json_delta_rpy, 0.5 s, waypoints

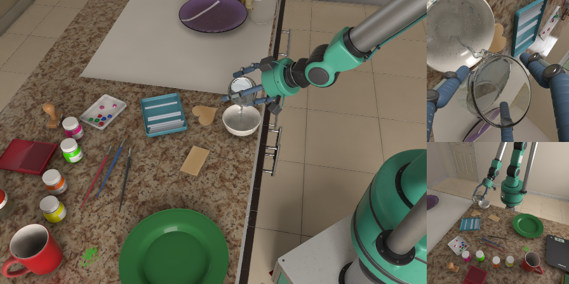R 546 304 112, 67 40 -63, -30 92 26, 94. Camera -124 759 864, 55 -31 -77, -50 -86 -2

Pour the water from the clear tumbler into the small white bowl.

{"arm": {"position": {"x": -0.2, "y": 0.5, "z": -1.5}, "rotation": {"roll": -3.1, "pitch": -2.0, "yaw": 2.6}, "grip": 0.58}}
